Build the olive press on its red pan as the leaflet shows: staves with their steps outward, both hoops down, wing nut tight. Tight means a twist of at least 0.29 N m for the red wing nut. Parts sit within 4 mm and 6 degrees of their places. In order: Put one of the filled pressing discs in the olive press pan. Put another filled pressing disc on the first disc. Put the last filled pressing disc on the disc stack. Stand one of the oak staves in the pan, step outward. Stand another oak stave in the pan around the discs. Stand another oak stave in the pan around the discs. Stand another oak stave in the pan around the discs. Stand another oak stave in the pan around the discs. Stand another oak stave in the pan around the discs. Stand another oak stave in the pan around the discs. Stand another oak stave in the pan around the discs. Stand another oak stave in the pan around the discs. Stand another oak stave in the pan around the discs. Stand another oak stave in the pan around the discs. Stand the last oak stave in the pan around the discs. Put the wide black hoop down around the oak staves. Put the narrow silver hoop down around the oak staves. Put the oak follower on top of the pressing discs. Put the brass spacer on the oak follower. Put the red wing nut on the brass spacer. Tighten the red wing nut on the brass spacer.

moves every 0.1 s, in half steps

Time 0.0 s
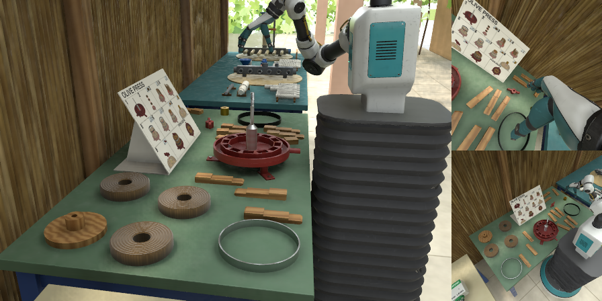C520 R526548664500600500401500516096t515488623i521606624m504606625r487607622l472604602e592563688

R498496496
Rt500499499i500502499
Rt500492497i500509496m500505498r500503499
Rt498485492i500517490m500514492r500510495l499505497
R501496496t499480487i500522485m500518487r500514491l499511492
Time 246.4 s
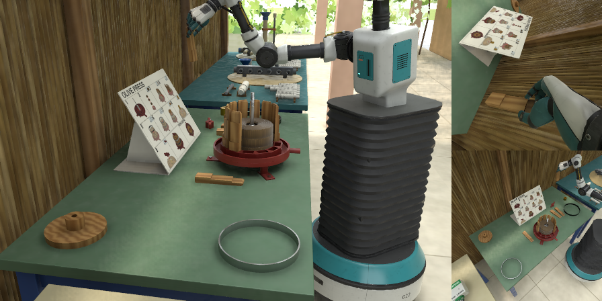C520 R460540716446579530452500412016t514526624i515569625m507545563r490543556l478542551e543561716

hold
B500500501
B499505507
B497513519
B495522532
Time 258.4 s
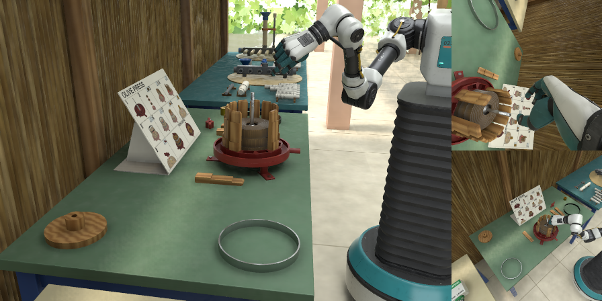C520 R538551567446574541437497423026t515518624i515575625m506543574r490540566l479539560e612576601

R502452501e504450508
R503454500e504452508
R503456500e504452508
R503456500e504452508
R504454501e504452508
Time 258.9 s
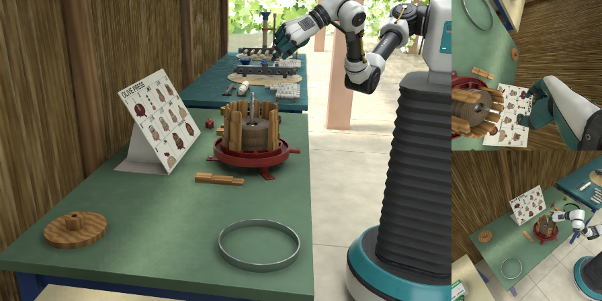C520 R538540567446574541437497423026t515518624i515575625m506543574r490540566l479539560e614564602

R504454501e503452505
R503456500e503454505
R503466500e504460508
R503478500e504470511
hold
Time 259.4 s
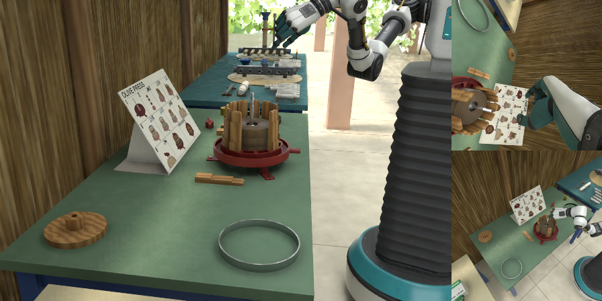C520 R538532567446574541437497423026t515518624i515575625m506543574r490540566l479539560e615553604

hold
hold
hold
R504492501500500500500
hold
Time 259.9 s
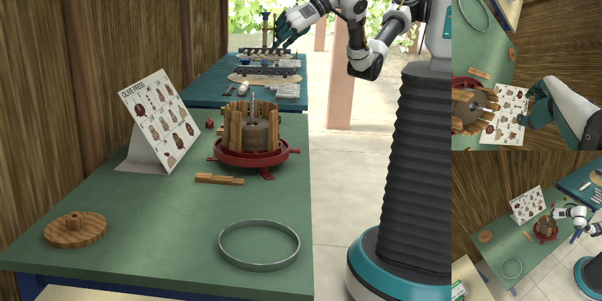C520 R538533567447574541437498423026t515518624i515575625m506543574r490540566l479539560e615553604

B501501500
B503502498
B506503497
B510505495
R501496498 B513507494
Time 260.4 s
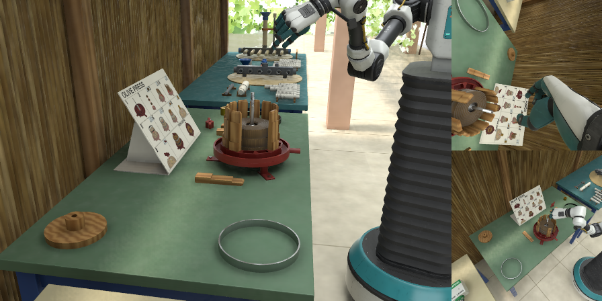C520 R537532565447574542436497423026t515518624i515575625m506543574r490540566l479539560e615553602

B516508492
B519509491
B521511490
B524513488
B527514486
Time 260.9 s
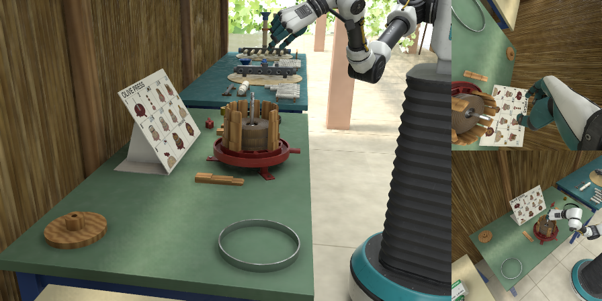C520 R534532559449574544433497426026t515518624i515575625m506543574r490540566l479539560e613553593

B530515485
B533516485
B535517484
B537519482
R503496500 B539520481
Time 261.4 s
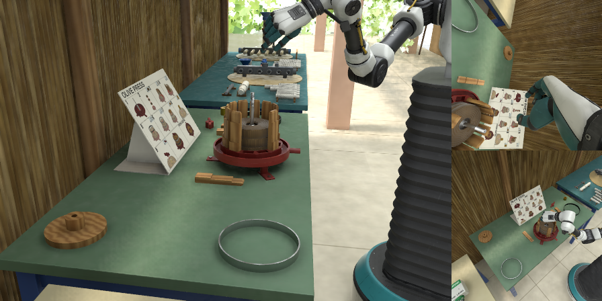C520 R528533549452574547428498430026t515518624i515575625m506543574r490540566l479539560e610553579

B541520480
B544521479
B545523478
B546523477
B548524477
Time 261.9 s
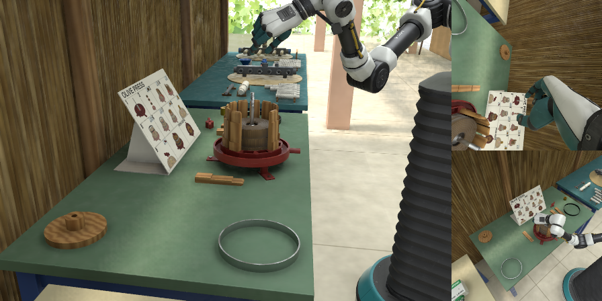C520 R520532537455574551423498436026t515518624i515575625m506543574r490540566l479539560e604553560

B550524476
B549524476
B550525476
B551526476
B551525475
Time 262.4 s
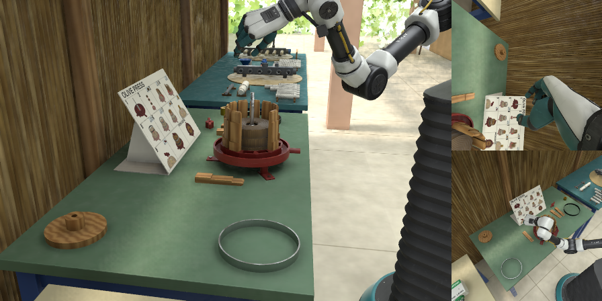C520 R510532524460574555417498444026t515518624i515575625m506543574r490540566l479539560e595553540

B552525475
B552526475
B552526475
B552526475
B551525475
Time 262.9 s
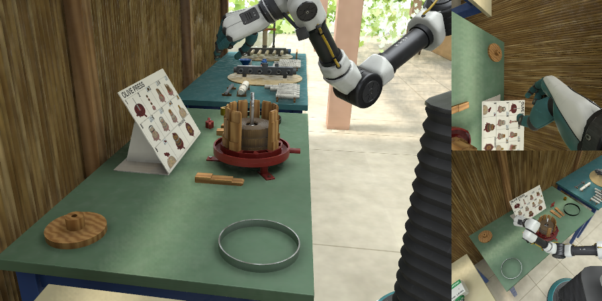C520 R498533511466574558412498452026t515518624i515575625m506543574r490540566l479539560e584553519

B549524476
B549524477
B548524477
B546523477
B545522478
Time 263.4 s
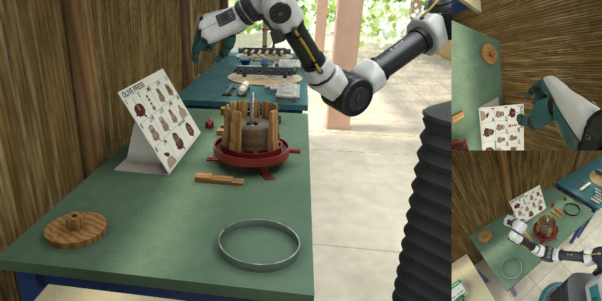C520 R486533501471574561409498460026t515518624i515575625m506543574r490540566l479539560e572553501

B543521479
B542521480
B539520481
B538519482
B536518483
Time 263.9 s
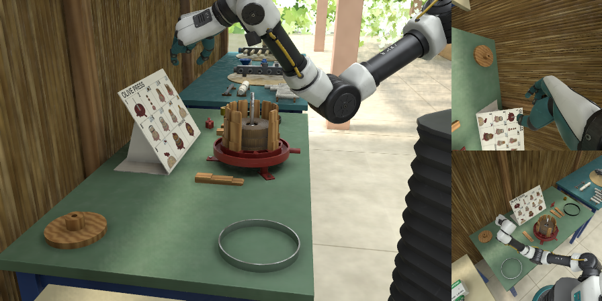C520 R475532493476574563406498466026t515518624i515575625m506543574r490540566l479539560e561553487

B533517484
B530515485
B528514486
B525513488
B522512489
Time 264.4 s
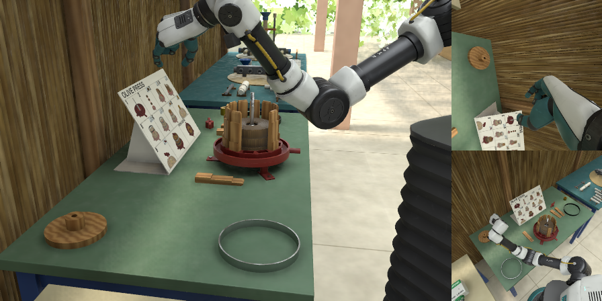C520 R467533488479574564404498471026t515518624i515575625m506543574r490540566l479539560e552553477

B520510490
B517508492
B514507493
B511506495
B507504496
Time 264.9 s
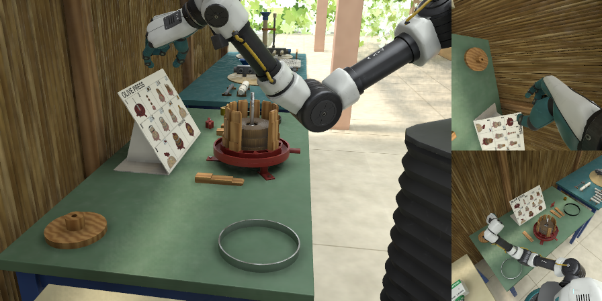C520 R462533486481574565403498474026t515518624i515575625m506543574r490540566l479539560e547553472

B504502498
hold
hold
hold
hold
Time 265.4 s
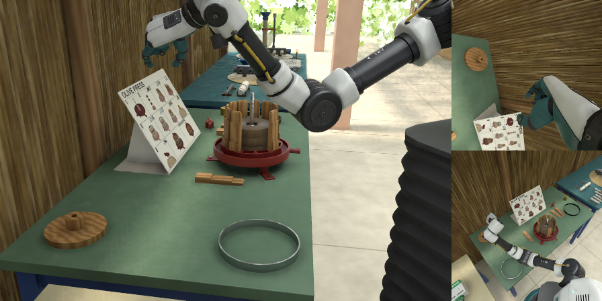C520 R462532486481574565403498474026t515518624i515575625m506543574r490540566l479539560e547553471

hold
R505504504496506499500
R508516512488514498500
R512530526480526496500
R514542533474534497500
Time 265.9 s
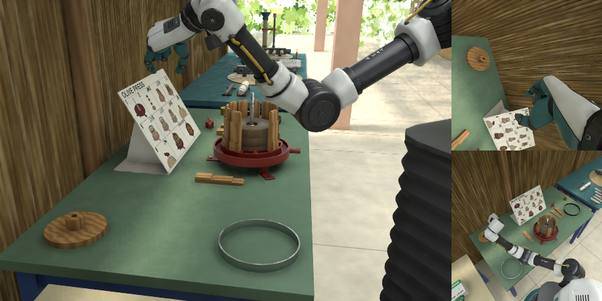C520 R464537489490580559401497487026t515518624i515575625m506543574r490540566l479539560e546553473

R519552539469542497500
R524562543464546499500
R526566547466550500500
R529570550470550501500
R531572550473550504500
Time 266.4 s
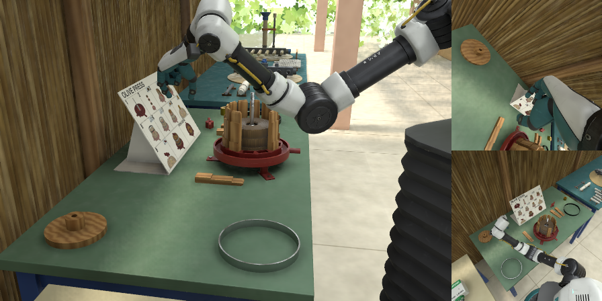C520 R470555500509594534404499528026t515518624i515575625m506543574r490540566l479539560e549558486

R531570550476550504500
R534570549479552503500
R536568554481552505500
R539566556483552504500
R541560557485552506500
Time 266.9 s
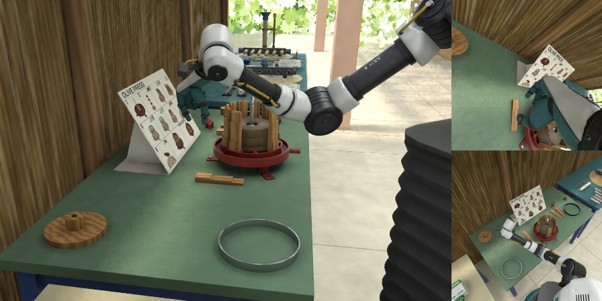C520 R479574513516598511426505567026t515518624i515575625m506543574r490540566l479539560e557565503

R542556556489554507500
R542552559492554506500
R542550559494552508500
R542552559495552509500
R545554558498550509500
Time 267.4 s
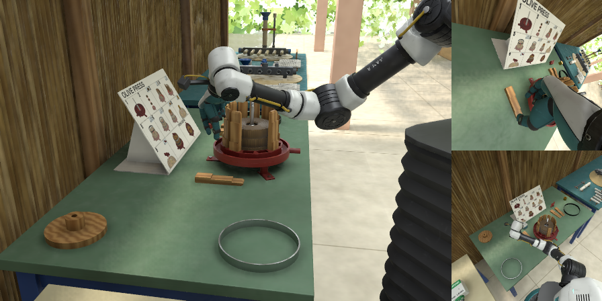C520 R489589527511599498464506593026t515518624i515575625m506543574r490540566l479539560e567567519

R546556560501550508500
R546558560504550508500
R545560558505550509500
R543556554506546508500
R537548546506540508500
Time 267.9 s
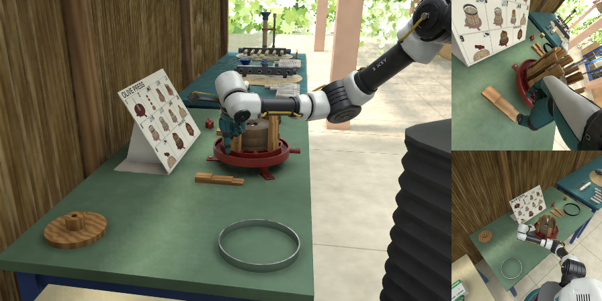C520 R500604542502600498504502600026t515518624i515575625m506543574r490540566l479539560e577566530

R527536536505530504500
R519524524503520503500
R513512513503512503500
hold
R503498500
hold
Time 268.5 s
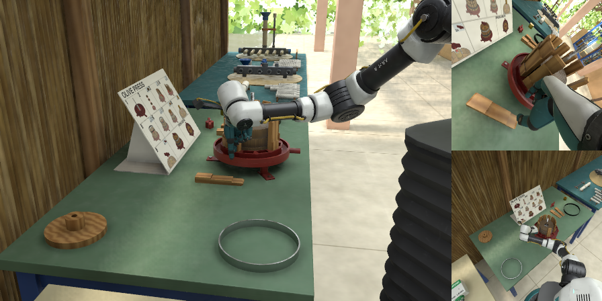C520 R503610547500600500518500598026t515518624i515575625m506543574r490540566l479539560e580566532

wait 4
R500496497
hold
hold
hold
R498514490
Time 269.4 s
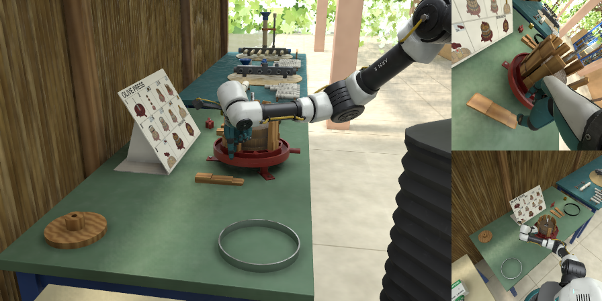C520 R503610547500600500517500598026t515518624i515575625m506543574r490540566l479539560e579566532

R495536481
R492556472498498499500
R490562471
R492558478
R497548487
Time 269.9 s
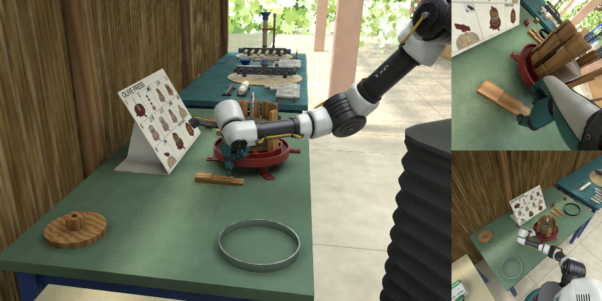C520 R501623542501600499517500599026t515518624i515575625m506543574r490540566l479539560e578573520

R501536496
R503528497
R501514498
hold
R501496498
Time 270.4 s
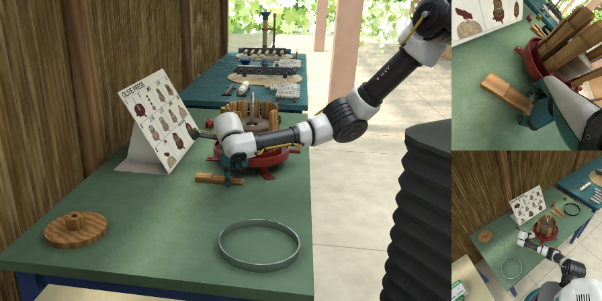C520 R500630541500600500517500599026t515518624i515575625m506543574r490540566l479539560e578575517

Rt500505500i500495500
hold
Rt500505500i500495500
Rt500504500i500495500
Rt500504500i500495500
Rt500501500i500498500
Rt500504499i500495499m500500498r500501498l500500498
Rm500500497r500500497
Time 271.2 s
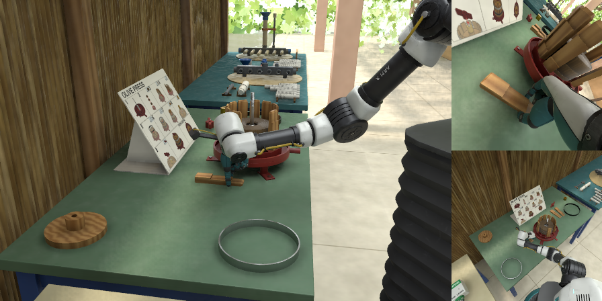C520 R500630541500600500517500599018t515524625i515570626m506543574r490540565l479539559e578575517

Rt500507499i500493499m500500497l501500497
Ri501493499m500500497r500500497
Rm500500497l501501498
Rm500500497l500501498
Rr499501499
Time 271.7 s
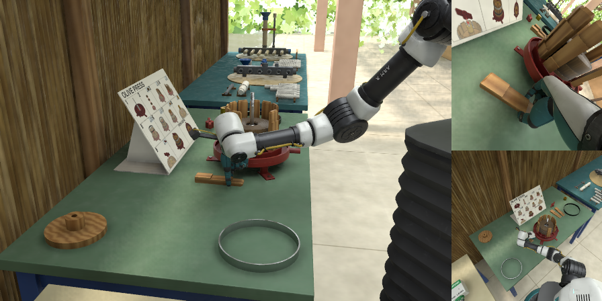C520 R500630541500600500517500599017t515524625i515569626m506543568r491540561l479540555e578575517

hold
R500488503500496497500
R498476509498492490500
R494462516498484483500
R491456524498474480500
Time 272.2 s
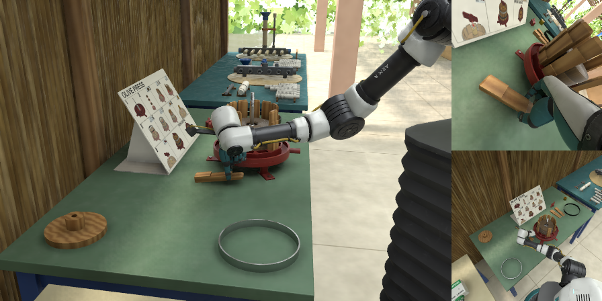C520 R500625543508600499509500600017t515524625i515569626m506543568r490541560l479540555e576573518

R487456528500464482500
R484458531500460482500
R483462530503458484500
R478466529503458487500
R475470526505456488500
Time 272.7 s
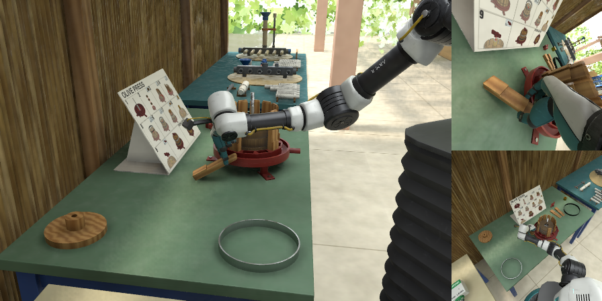C520 R495616552522597506473500596018t515523625i515569626m506543568r490541560l479540555e573569524

R475472524505454488500
R472472518505454488500
R470474514505454491500
R468474510505452494500
R469478506505452494500
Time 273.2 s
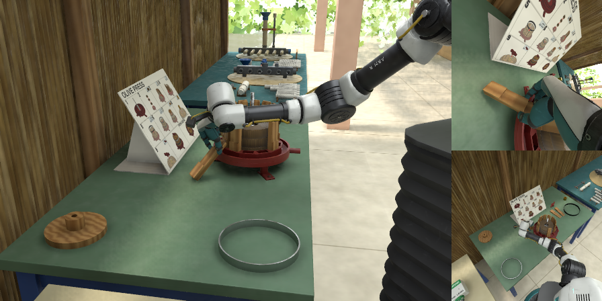C520 R487610556526595520437501577017t515523625i515569626m506543568r490541560l479540555e573565527

R469478500507452495500
R467478493507452495500
R469478487507452495500
R470478483508452496500
R472480474507454498500
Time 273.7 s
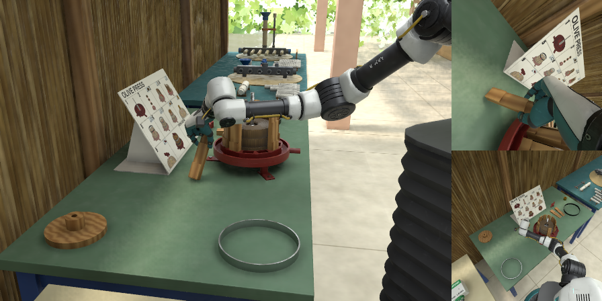C520 R479606555518591536410500545017t515524625i515569626m506543568r490541560l479540555e573564529

R475484461506456499500
R480486455506462499500
R486488454506466499500
R490490463510476498500
R495494478519488495500
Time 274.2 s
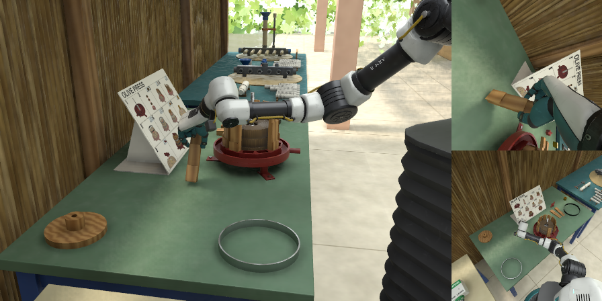C520 R474603545508588546402500517017t515524625i515569626m506543568r490541560l479540555e574566528

R499496489525496495500
R501498493527498496500
R502498494521500497500
R503498497511500499500
hold
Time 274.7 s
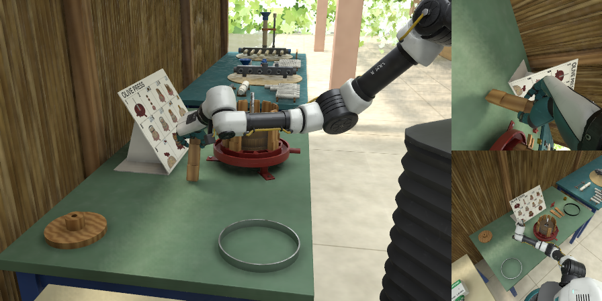C520 R473603545510579560401500516017t515524625i515569626m506543568r490541560l479540555e572570520

Rt501507499i500494499m500501499r500501499l500500499
hold
hold
R501496496512500495500t502510498i502490498
R501496493525500489500t502513497i502487497m500500498r500501498l500501499
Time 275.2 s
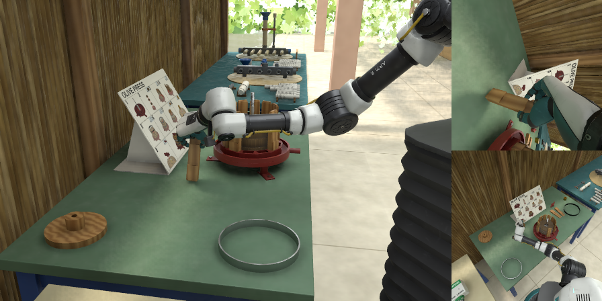C520 R474603545512576564401502516017t516524625i515569626m506544567r490542560l478540554e572571518

R499496492526500488500t501514496i502486496m500500497l501501498
R499496492521500491500r500501497
R501502496512500495500t500514497m500501498l500501498
R503508500t500510498i501490498
R503506500t500504500i500497500m500500501r500500501l500500501
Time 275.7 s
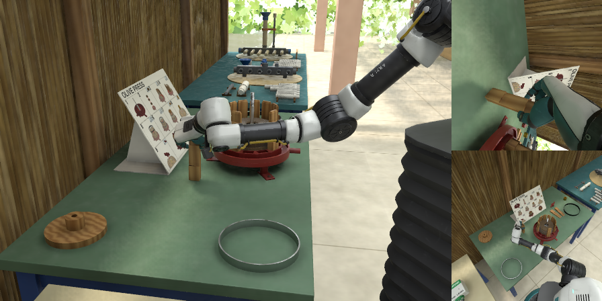C520 R473604544516566573402506517017t515524624i515569626m506545563r490543556l478542551e569572511

Rt500499500i500501500
Rt500497500i500503500
Rt500495500i500505500
R503496500t500494500i500506500m500499504r500500502l501498503
Rt500497500i500504500m500500506r500498506l500499503
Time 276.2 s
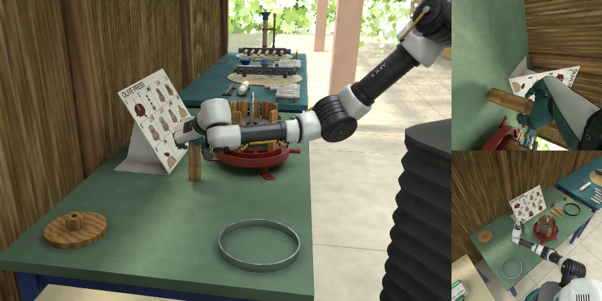C520 R473605544516566573402505517026t515518625i515575626m506544567r490542559l479540554e569572510

Rm500499507l500500503
Ri500500499m500500505r500500503l500500503
Rm500500503r500500502l500500502
R503494500t500496500i500503500m500500502r500500502l500500502
R503486503493500505500l500500501
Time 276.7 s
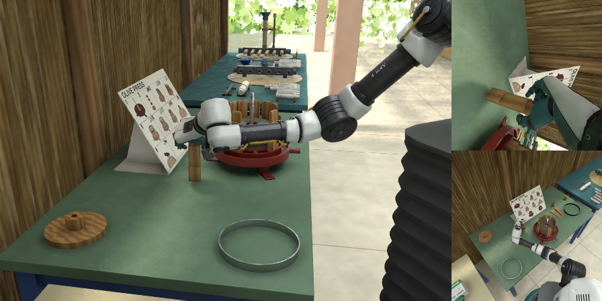C520 R473605544516567573402505517029t515516625i515578625m506543574r490541565l478540558e569572511

R504478508486502507500r500499501
R505472512481502510500
R507472514478506510500l501499501
R505478509478516510500
R501484506481528507500
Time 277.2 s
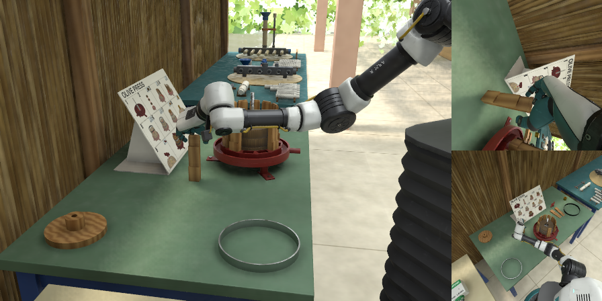C520 R474600547515579559403500524032t515514625i515579626m506543574r490540566l479539559e570569519

R499490504479544509500
R497492503477558512500
R499494504474570515500
R501492506475576518500t500506500i500493500
R502492507476574522500t500512500i500487500
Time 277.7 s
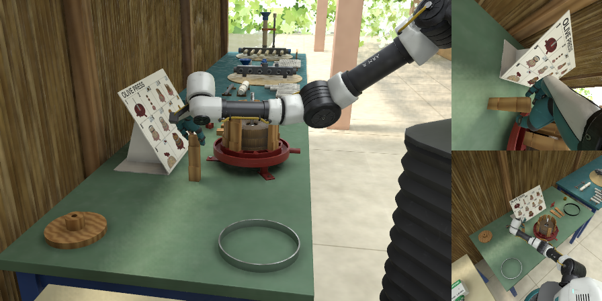C520 R474600547529592528431500572027t515517625i515575626m506543574r490540566l479539559e559563511

R503492505481572526500t500512500i500488500
R506494505485572527500t500503499i501496499
R507494504488568527500t500508498i501491498m500500498r500501498l500500499
R506494502491566526500t500501500i500497500m500501500r500500501l500500501
R506494502495564527500t500505499i500494499m500500499r500500499l500500499
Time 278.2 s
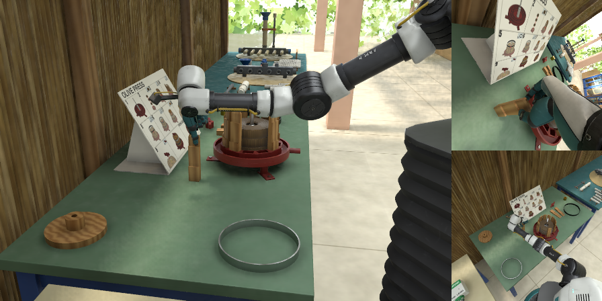C520 R474599548515599502484500599010t515528624i516563625m506544573r490540566l479539559e552556508

R507494501498558524500t501507499i501493498m500500497r500500497l500500497
R508496499500550521500t500500501i500503500m500500501r500500501l500500501
R506494499503534515500r500500502l500500502
R506496499502522510500t499501501i499501502
Rt500505500i500498501
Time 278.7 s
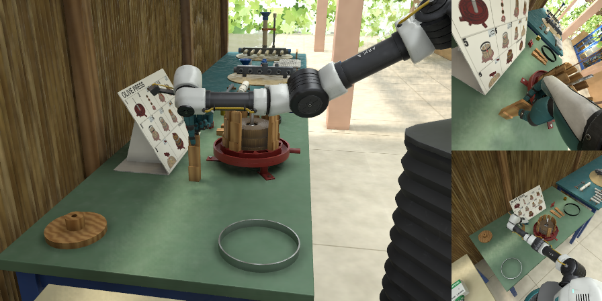C520 R474600548500600500518500598008t515531625i515563626m506544574r490540566l478539560e549554506

Rt500506500i500496500
R504494498500500500500t500506500i501494500
Rt500505500
Rt500505500i501495500
Rt500503499i500496499
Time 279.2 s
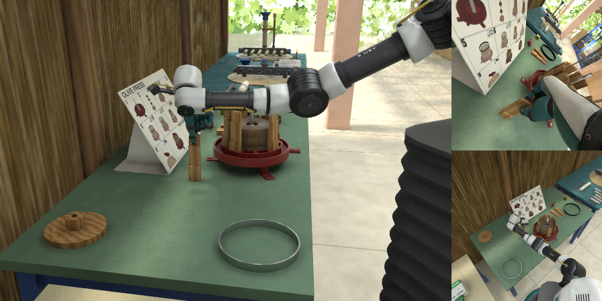C520 R474599548500600500518500598000t515536625i516558626m506544574r490540566l478539560e549554506

Rt501507497i501492497m500500498r500500498l501500498
Rt501512495i502488495m500500497r500500497
Rm500500497l501500497
Rt501513496m500500497r500500497
Rt501512496i501489496m500500497r500500497l501500497
